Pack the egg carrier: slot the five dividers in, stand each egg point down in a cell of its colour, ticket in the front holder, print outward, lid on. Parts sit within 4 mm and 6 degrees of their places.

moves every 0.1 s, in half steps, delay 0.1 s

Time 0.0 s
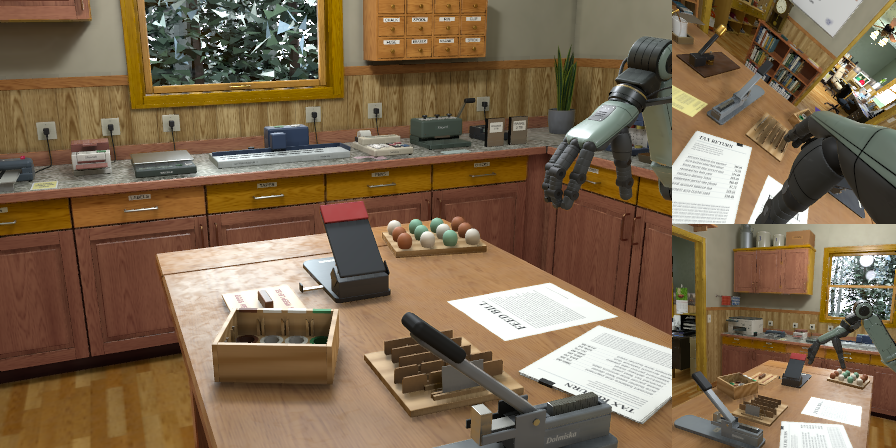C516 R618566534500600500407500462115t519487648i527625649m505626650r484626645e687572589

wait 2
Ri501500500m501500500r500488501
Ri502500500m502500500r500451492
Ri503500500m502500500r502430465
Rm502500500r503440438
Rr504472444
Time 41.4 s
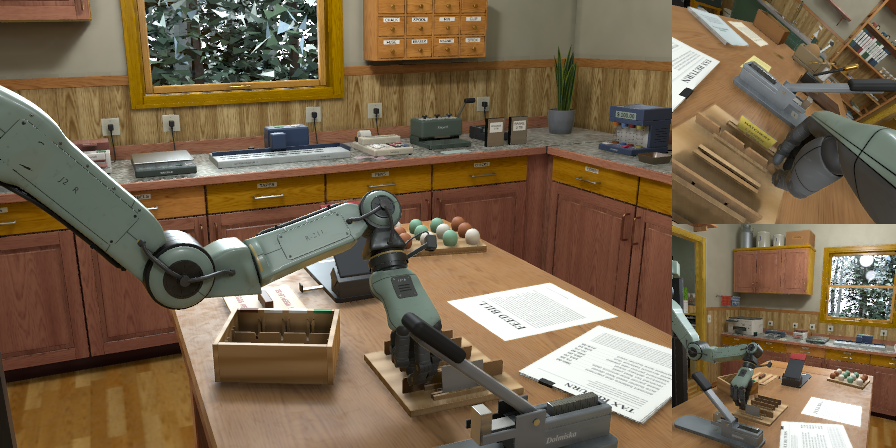C516 R535627490499600501533501406008t519543649i531569650m508569650r487548579e445578478

hold
R500500500
Rt500502500i499497500m500498500
Rt500506500i499493500m500495500
Rm500495500
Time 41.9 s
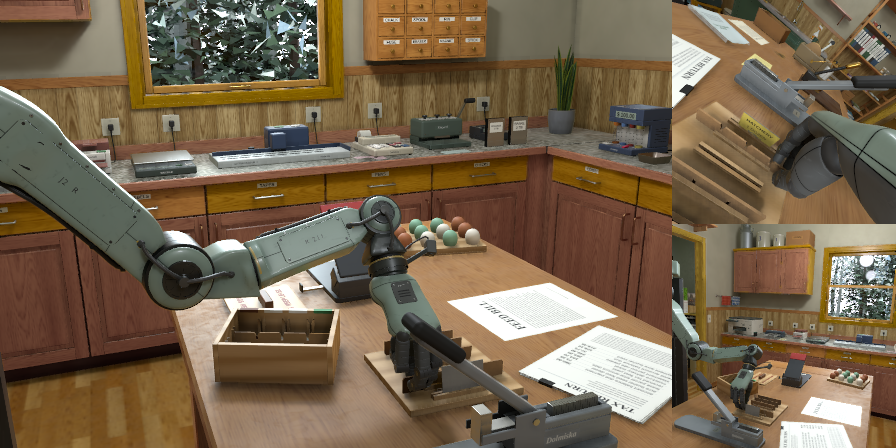C516 R535629490499600501533501406007t519543649i531569651m508569650r487548579e445578478

Rt500506500i500495499m500494500
Rt500503499m500499499
Rt501508497i499495498m500498498r500500498
R500500500t501512495i498493497m500496497r500500496
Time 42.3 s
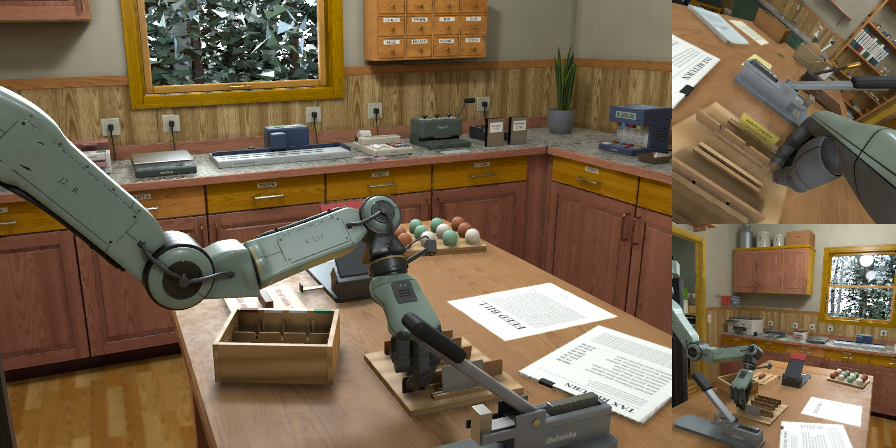C516 R535629490499600501533501406000t519546650i531565651m508565651r487548579e445578478

hold
Rt501512496i498492497m499494498r500500496
Rr500500497
Rr500500497
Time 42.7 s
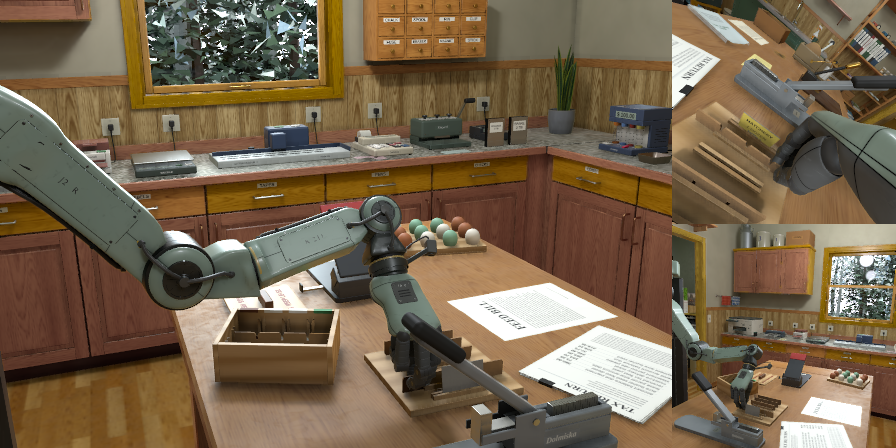C516 R535629490499600501533501406000t519547648i531564650m508565650r487549575e445578478

Rr500501497
hold
R500494500m500495497r500501497
R500470500
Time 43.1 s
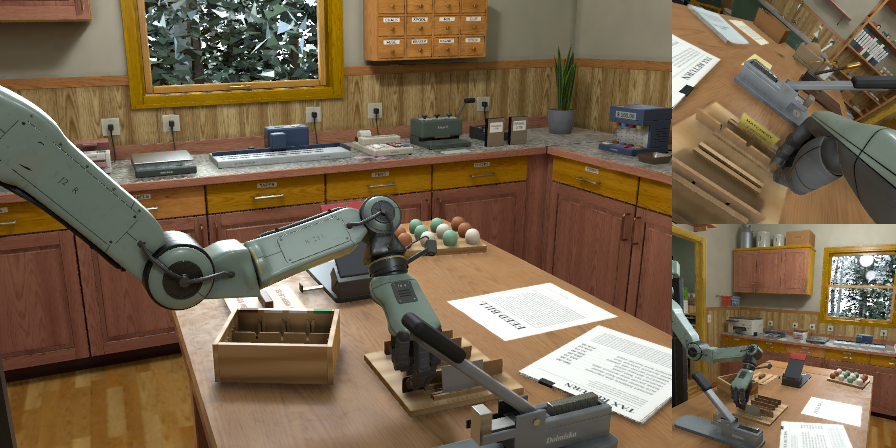C516 R535629490499600501533501406000t519547649i531564650m508564650r487549571e445578478

R500444500r500501497
R500432500500496500500
R497434499500490500500
R491450504498472501500t502512496r500501499
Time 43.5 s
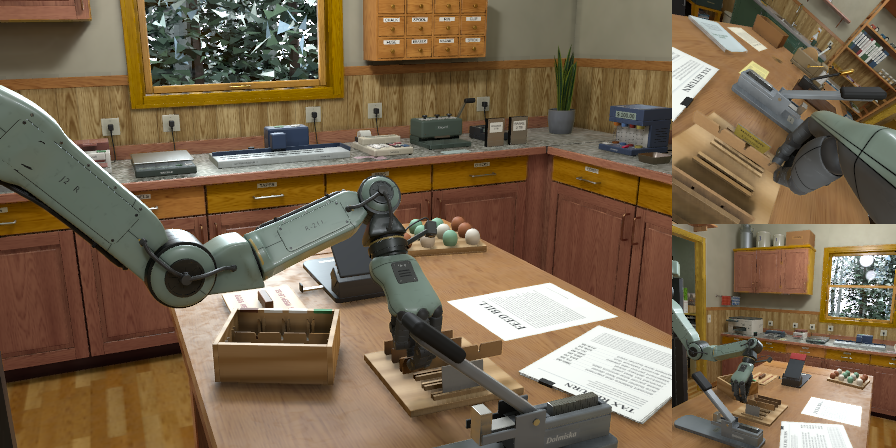C516 R535619490500600501534501406000t519547649i531564650m508564650r487550568e445577478

R482468510498456501500
R476482514500448500500
R472488516500446500500
R472490516500446500500
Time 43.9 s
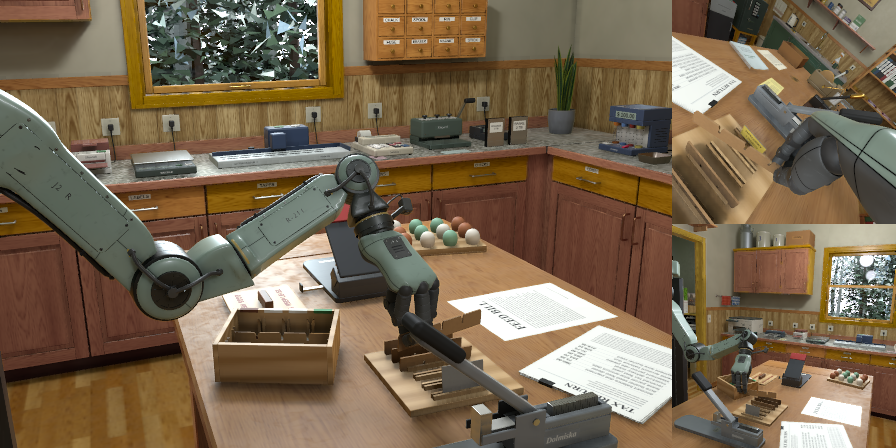C516 R531610492499600501564501423000t519547649i531564650m508564650r487551567e436584475

R472492516500446500500
R471496518500446500500
R468498517502446499500
R468498517502446499500
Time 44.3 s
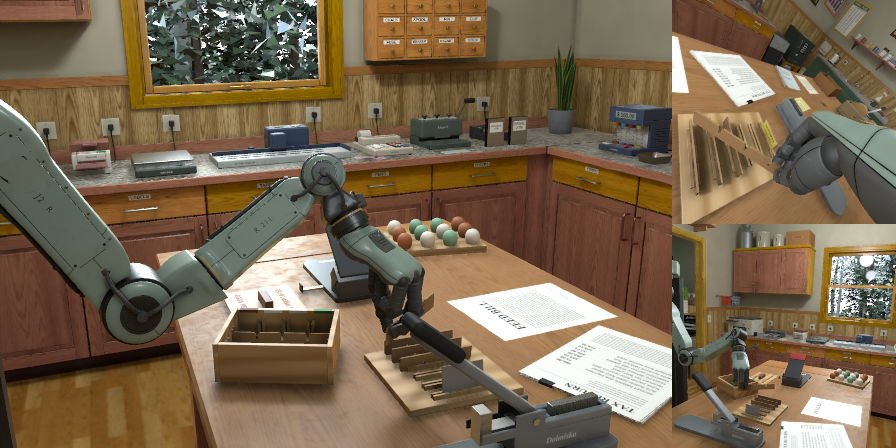C516 R526609496499600500587501451000t519547649i531564650m508564650r487551567e429589471

R470498516501446502500
R471498518501446502500
R471500518502446499500
R471500518502446499500
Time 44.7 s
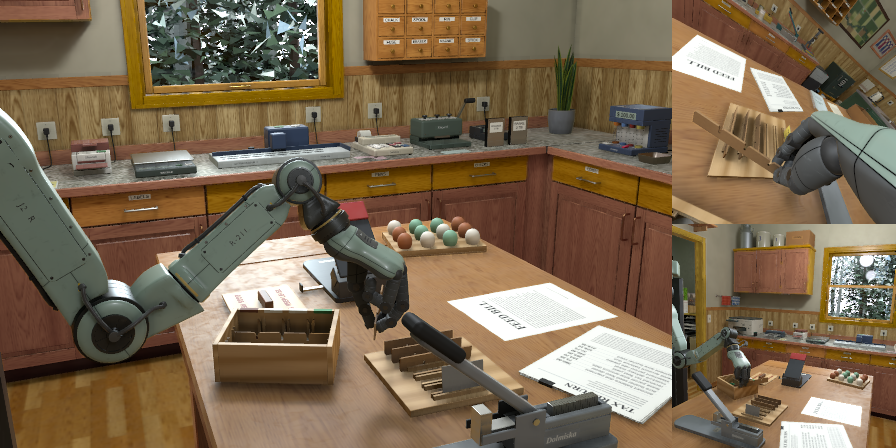C516 R519608499499600500600501491000t519547649i531564650m508564650r487551567e422593466

R469500519501446502500
R469500519501446502500
R471500518500446500500
R471502518500446500500
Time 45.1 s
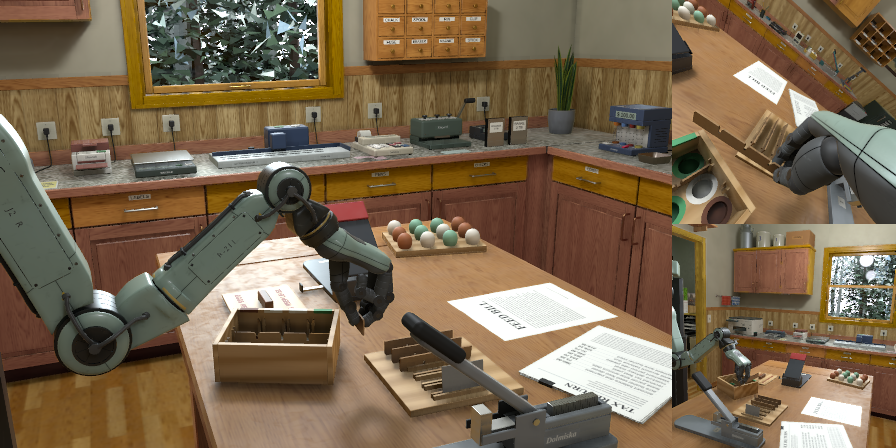C516 R511608504500600500593500537000t519547649i531564650m508564650r487551567e417595461

R470502516501446502500
R470502516501446502500
R471502518501446502500
R471504518501446502500
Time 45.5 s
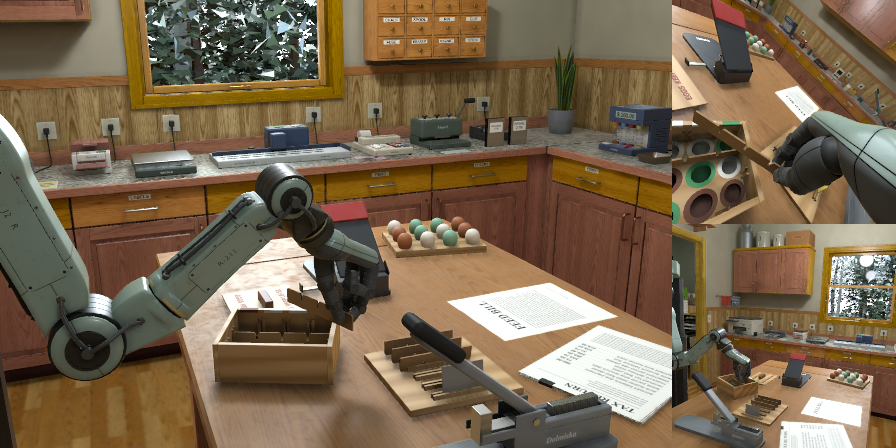C516 R506608507501600499574500568000t519547649i531564650m508564650r487551567e417596460

R471504518501446502500
R471504518501446502500
R471506518501446502500
R474512515499446503500
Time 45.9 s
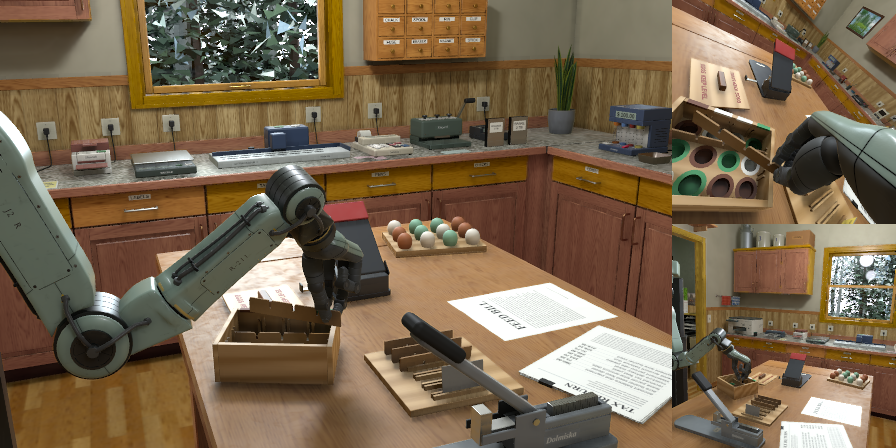C516 R499609511501600500540500592000t519547649i531564650m508564650r487551567e420595459

R477516513499450503500
R488510508501470502500
hold
R500500500
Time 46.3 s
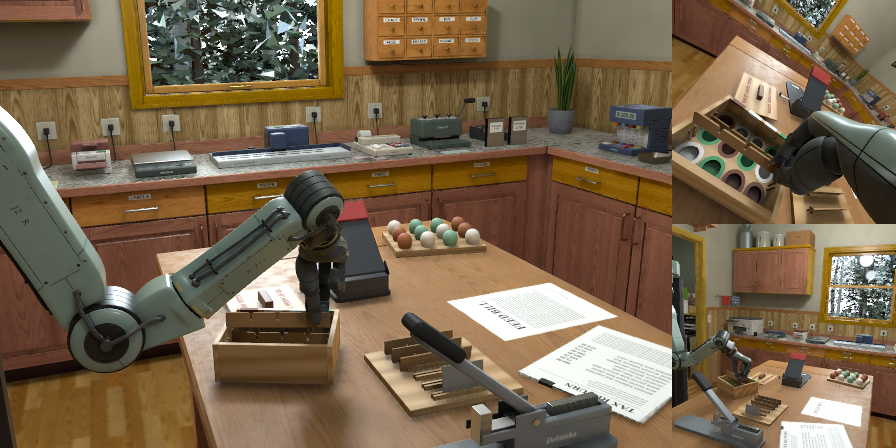C516 R495611514500600500507500600000t519547649i531564650m508564650r487551567e424593461

hold
hold
R494504499503502505500
R492510498506506508500
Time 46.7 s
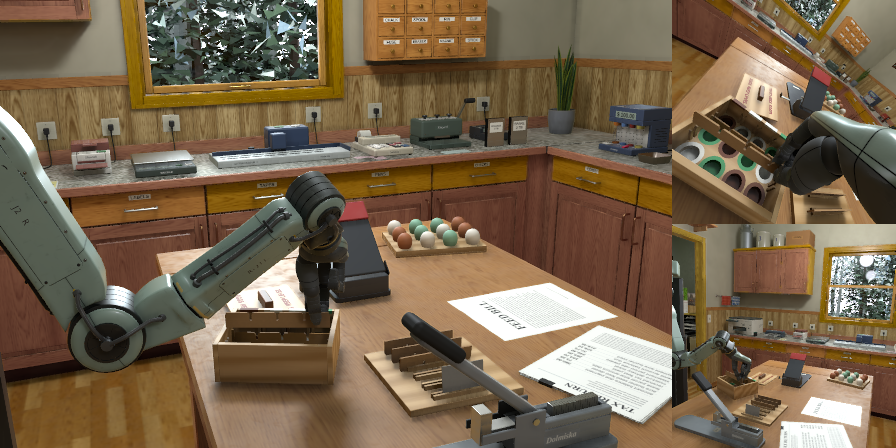C516 R494611514500600501507499600000t519547649i531564650m508564650r487551567e424593460

R494514499506504508500
R501516497503502508500
R506512498
R509508499
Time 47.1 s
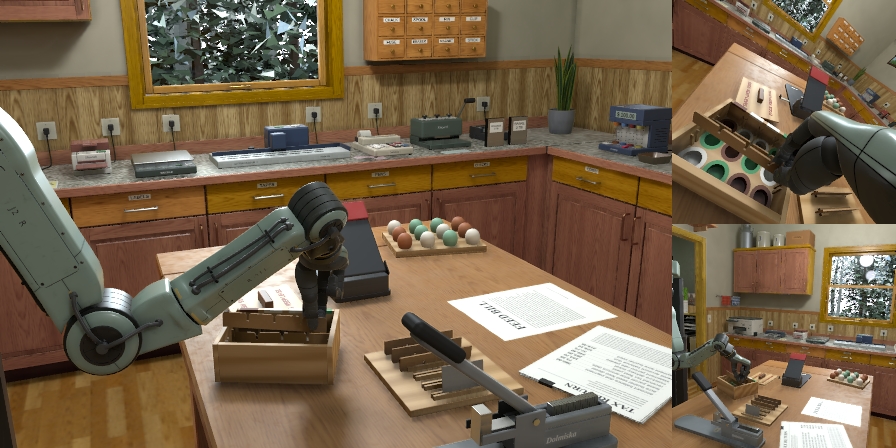C516 R493614514494600504510497599000t519547649i531564650m508564650r487551567e424593460

R504504499499500496500
R498504501499500491500
R494508502499500491500
R494512499500500493500
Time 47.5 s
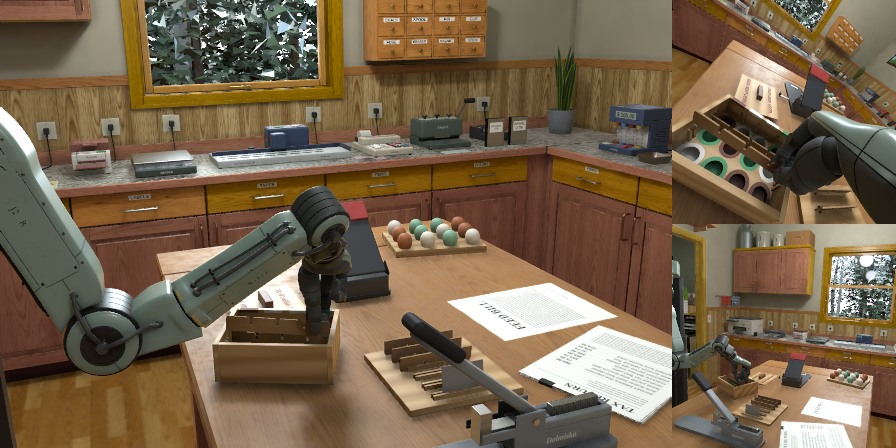C516 R494616514497600504510497599000t519547649i531564650m508564650r487551567e423594459

R497508499
hold
hold
hold
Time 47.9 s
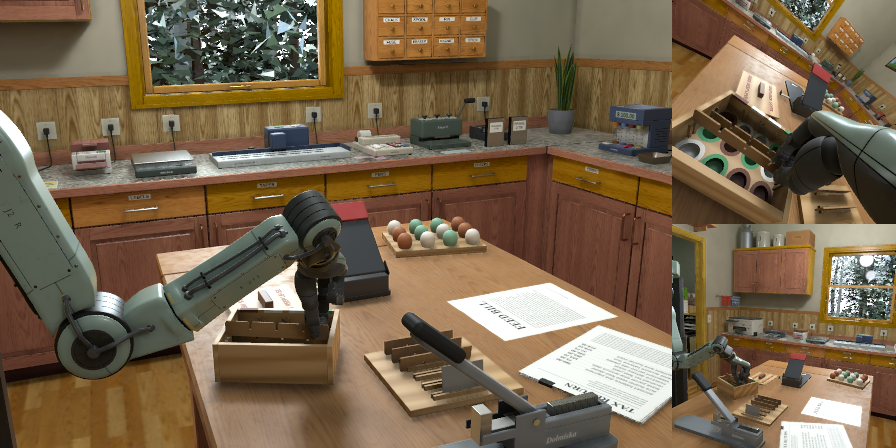C516 R494617514500600504510497599000t519547649i531564650m508564650r487551567e420595459

R500514500
R500526500
R500526500
R500520500
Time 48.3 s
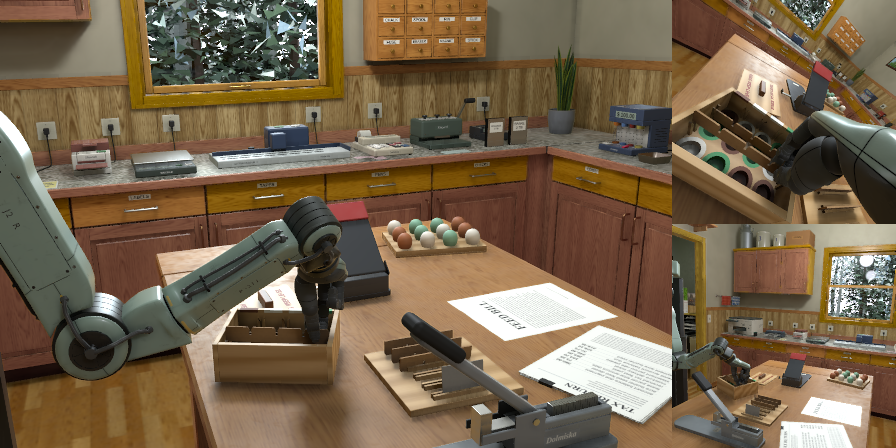C516 R494620514499600503510497599000t519547649i531564650m508564650r487551567e419595459

R499520498
R499518498
R500518500501500497500t503513496i499494498
R500518500
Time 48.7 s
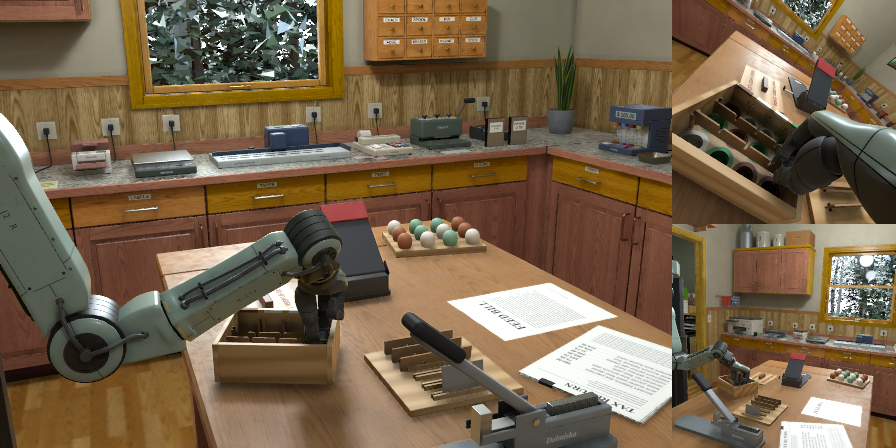C516 R494625514500600504510497599000t519547649i531564650m508564650r487551567e418596458

R500512500500500500500
hold
hold
Rt501506498i499496499m500497499
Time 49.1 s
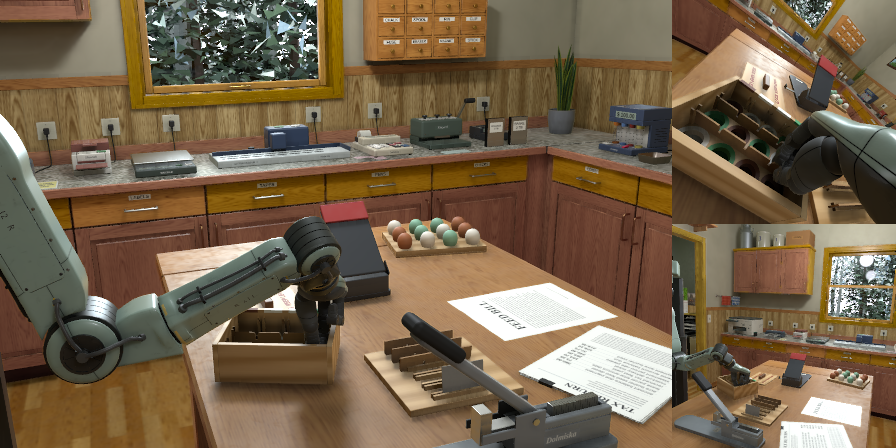C516 R494627514500600504510496599000t520547649i531564650m508565650r487551567e417596458

Rt500499500i500499500m500499500
Ri500501500m500501500
hold
Rt500500499i500502500m500502500
Rt500499500
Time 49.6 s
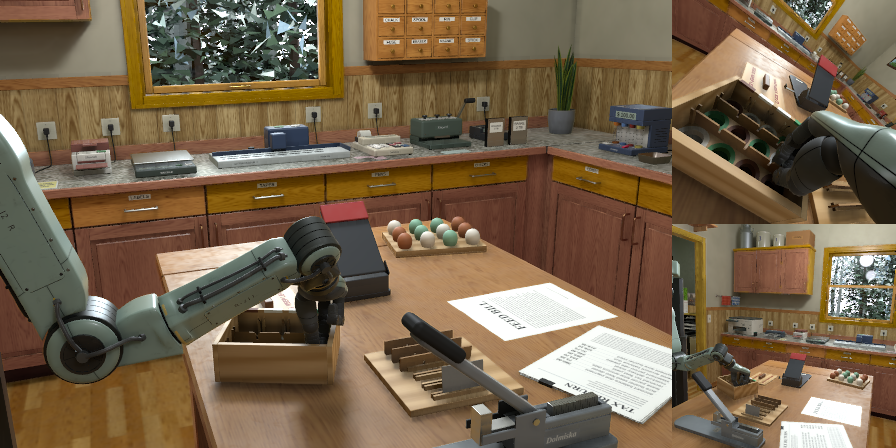C516 R494627514500600504510496599001t519545649i531565651m508566650r487551567e417596458

Rt500495500i500506500m500505500r500500501
Rt500494501i500507500m500505500r500498506
Rt500496500i499505499r500497508
Rr500497508
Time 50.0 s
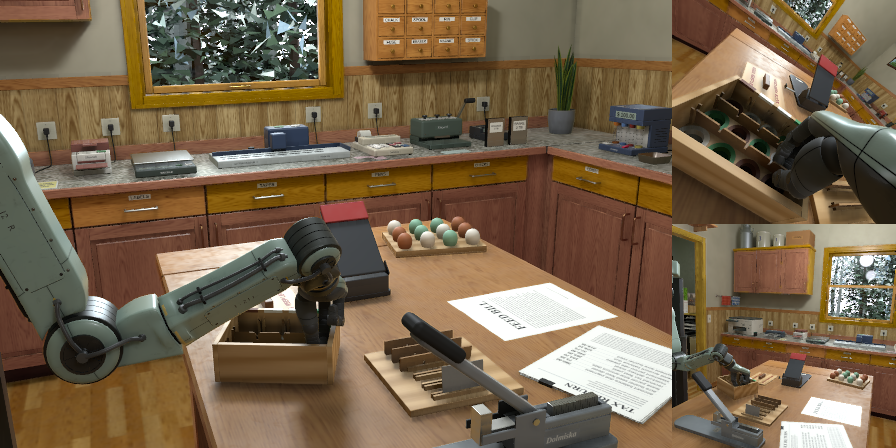C516 R494627514500600504510496599009t519542649i531570651m509570650r487551569e417596458

Rr500499506
Rr500500504
R500482500r500500503
R500454500r500500502
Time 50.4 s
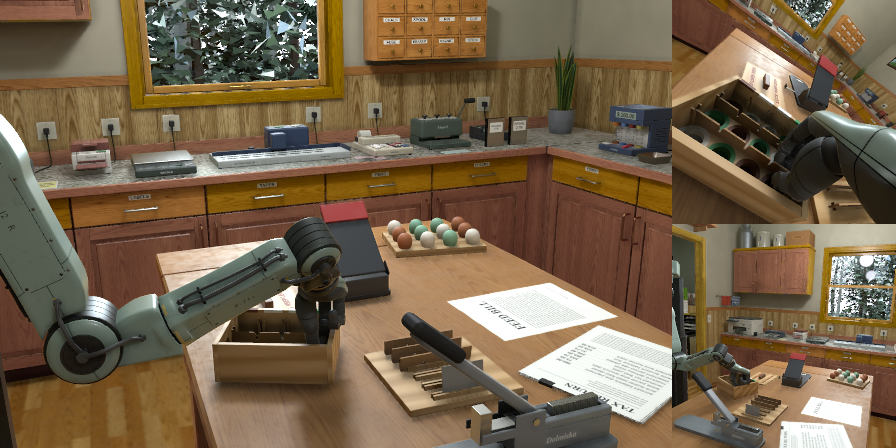C516 R494627514500600504510496599012t519540649i530572650m509572650r487548578e417596458

R502438499500506500500t500502500i500498500m500498500
R506438498499518503500t500503499i500499500m499498499r500501500
R516452499499534503500t500501500m500498500
R529470500499546503500t500501500m500499500
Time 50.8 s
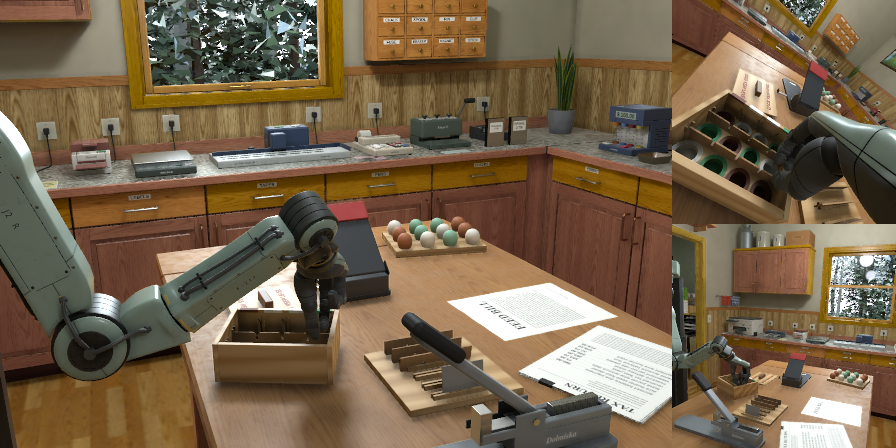C516 R494616514500600504516496599010t520542648i530571650m508570650r487548580e420595459

R536484500499554503500t500504499i500498499m500498499r500500499
R539490497501556502500t500499500i500501500m500499500r500499500
R539492497501556502500t500503499i500499499m500498499
R539494497501556502500t501505499i500497500m500497499r500500497
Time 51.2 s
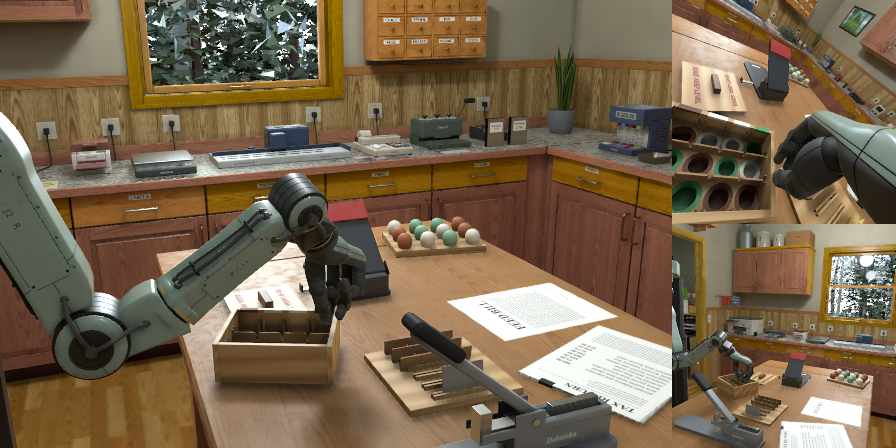C516 R502611514499600504552497585006t520544648i530570649m508569649r487549579e419595459

R541496496501558502500t501509497i499495499m500496498
R542498498501558502500r500500496
R542498498503556501500t499494502i501503501m500504502r500500503
R539500497503556501500i501503501
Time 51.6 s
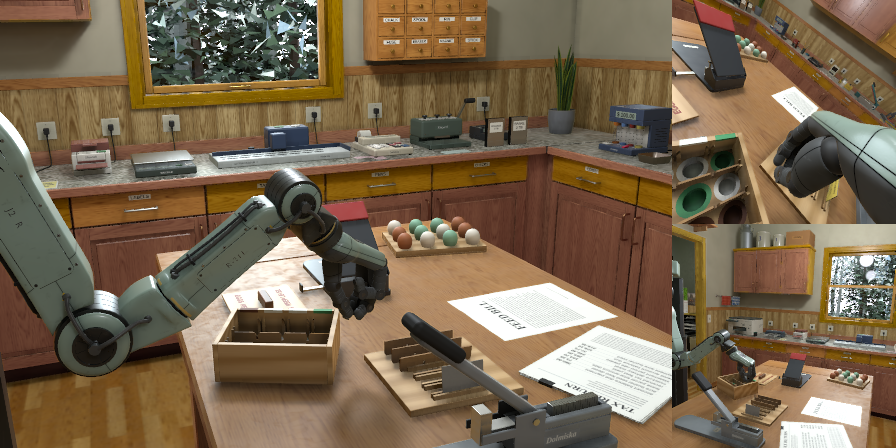C516 R512610513498600506586498550000t521551645i530566649m508565648r487548576e419595462

R539502497503556501500
R540500499502556499500
R542500498500558500500
R539502497500558500500
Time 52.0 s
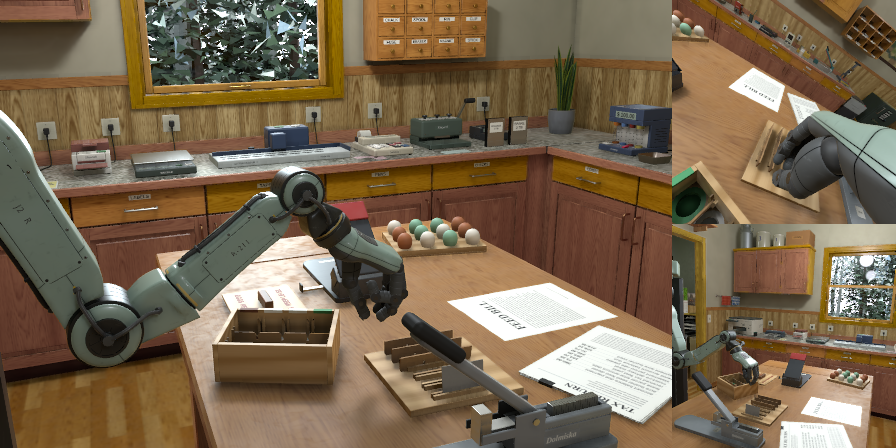C516 R520609513500600509599498515008t519543649i531569650m508570650r487549580e422593466

R539502497502556499500
R539504497502556499500
R539504497502556499500
R539504497502556499500
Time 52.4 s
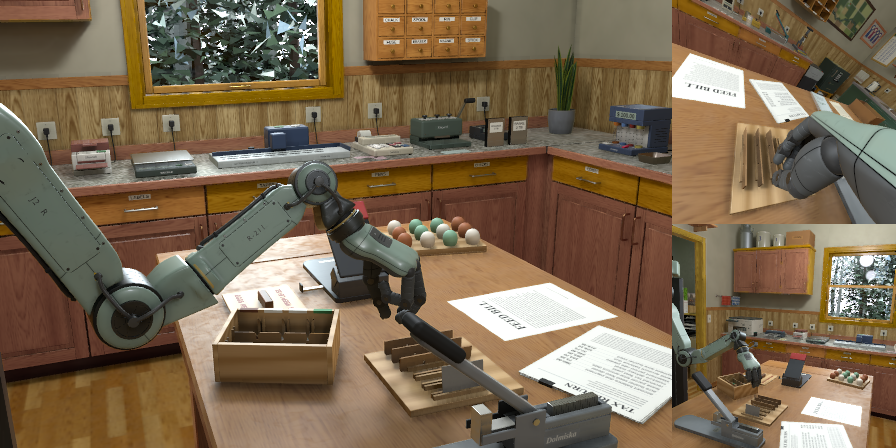C516 R529610512504599509596499472008t519543649i531569650m508570650r487549580e428589472

R540504499503556498500
R540506499503556498500
R538510498502556499500
R535512498501556497500
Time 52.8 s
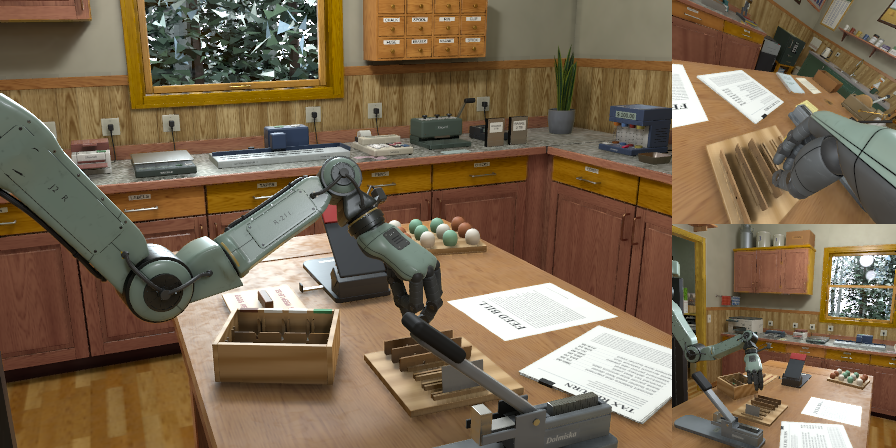C516 R538611511509599509575499434008t519543649i531569650m508570650r487549580e437582480

R532518500501556497500
R524524500502552496500
R516522499501542497500
R506512498500522500500
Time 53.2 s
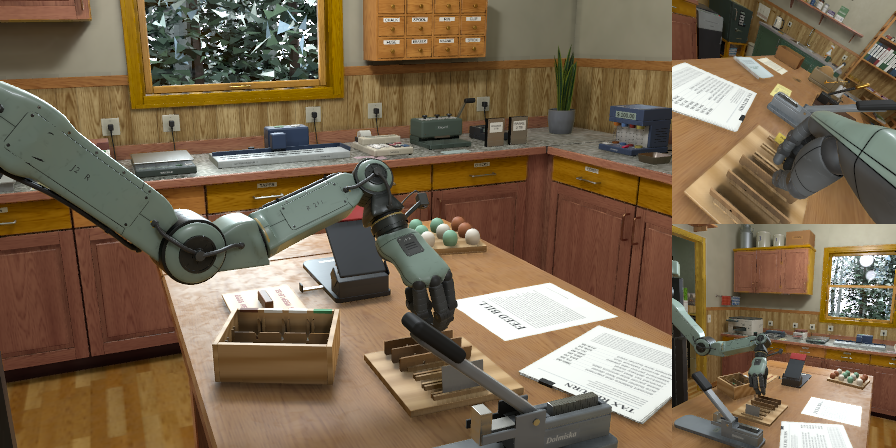C516 R545615511514599506542499409008t519543649i531569650m508570650r487549580e448571488

hold
R499498498
hold
hold
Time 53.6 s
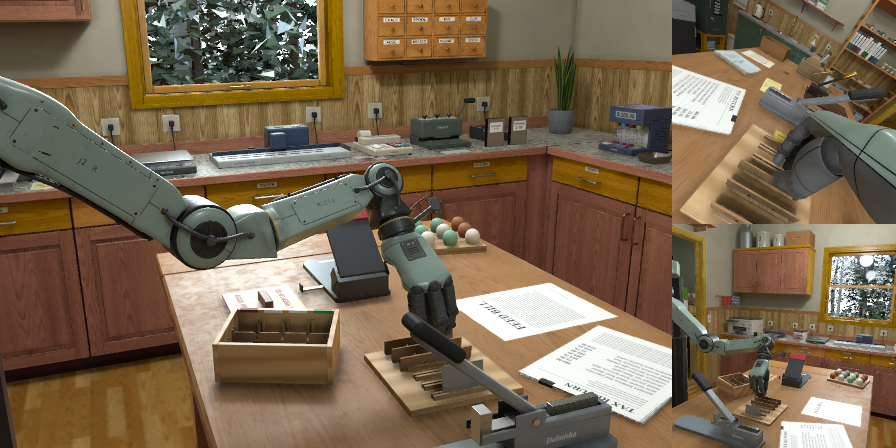C516 R546617511514599504533499406008t519543649i531569650m508570650r487549580e451567490

R503520498502500499500
R505538497504500499500
R502542496
R501534497
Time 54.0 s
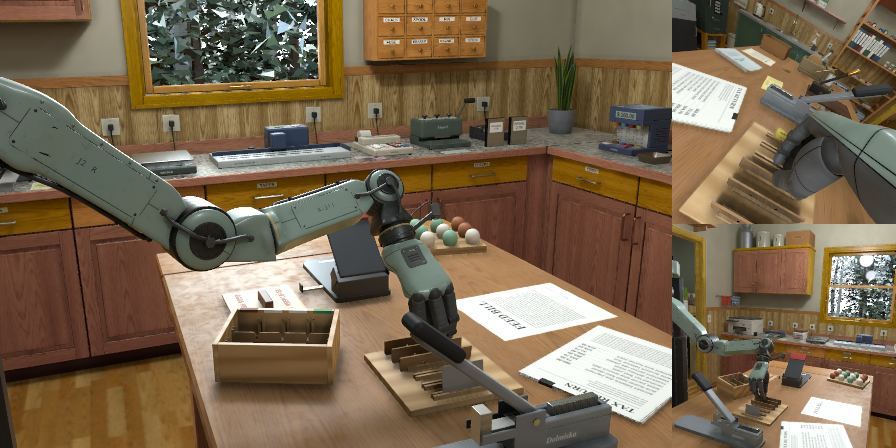C516 R546621511514599506533500406008t519543649i531569650m508570650r487549580e451568489

R500530500
R499526503502500499500
R498516501
hold
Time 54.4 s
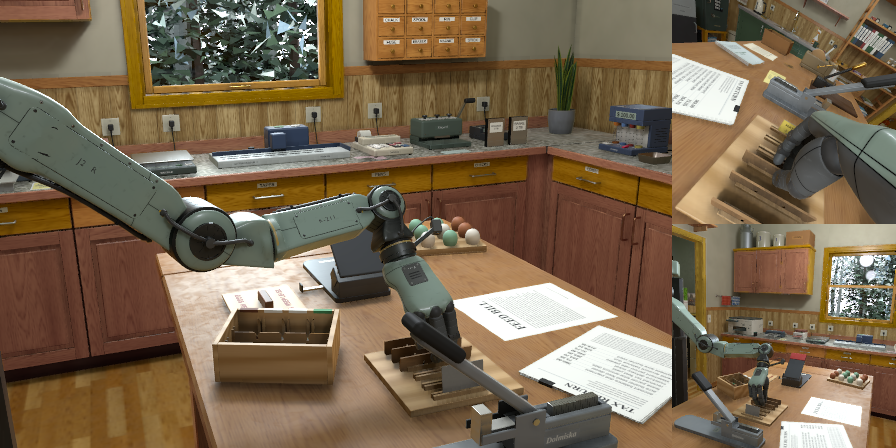C516 R547628511515599506533501406008t519543649i531569650m508570650r487549580e451568489

hold
Rt500502500i500499500m500498500
Rt500505500i500496500m500494500
hold
Rt500505500i500496500m500494499
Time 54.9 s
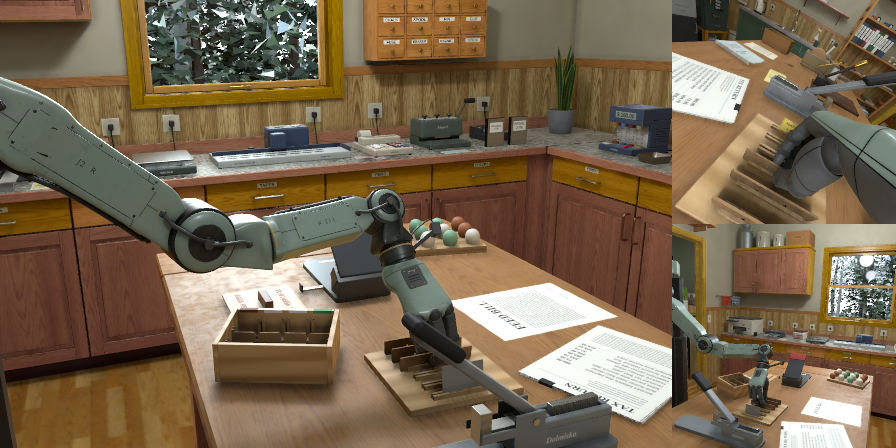C516 R547629511515599507533501406004t519544649i531568650m508568650r487549580e451568489

Rt500499500i500496500m500499499
Rt500503499i499500500m500498499
Rt501508497i499499499m499496498r500500498
Rt501513496i499498498m499495498r500500496
